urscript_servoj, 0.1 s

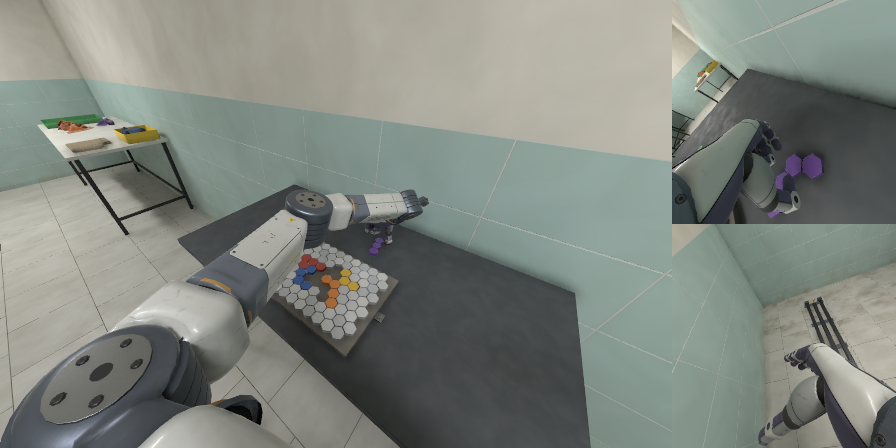R joints 52 120 -36 139 -108 84 -14, 369 -506 289, 77 -7 -64, -35 -87 -33, 96, tips 15 -12 123, 21 106 124, 4 106 125, -13 107 122, -28 104 102. L joints 85 22 -101 46 58 -82 100, 735 317 27, 0 0 -100, -35 -94 0, 25, tips 17 -19 107, 17 -74 107, 6 -43 74, -10 -40 66, -22 -39 60. Torso joints 663. Base. Head 37 35. Camera 120 53 551, 65 49 -58, 60 -80 0
servoj([0.9008, 2.0889, -0.6205, 2.4188, -1.8862, 1.4711, -0.2468]) # right
rq_move(0) # right
set_thumb([0.015, -0.012, 0.123]) # right
set_index([0.021, 0.106, 0.124]) # right
set_middle([0.004, 0.106, 0.125]) # right
set_ring([-0.013, 0.107, 0.122]) # right
set_little([-0.028, 0.104, 0.102]) # right
servoj([1.4789, 0.3828, -1.7582, 0.8050, 1.0117, -1.4369, 1.7476]) # left
rq_move(190) # left
set_thumb([0.017, -0.019, 0.107]) # left
set_index([0.017, -0.074, 0.107]) # left
set_middle([0.006, -0.043, 0.074]) # left
set_ring([-0.010, -0.040, 0.066]) # left
set_little([-0.022, -0.039, 0.060]) # left
set_torso([0.663])
set_base([0.000, 0.000, 0.0000])
set_head([0.6480, 0.6191])

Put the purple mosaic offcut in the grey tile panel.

servoj([0.9021, 2.0900, -0.6217, 2.4190, -1.8859, 1.4698, -0.2473]) # right
servoj([1.4712, 0.3760, -1.7580, 0.7925, 1.0063, -1.4269, 1.7499]) # left
rq_move(189) # left
set_ring([-0.010, -0.040, 0.065]) # left
set_little([-0.021, -0.039, 0.060]) # left
set_base([0.000, 0.000, 0.0002])
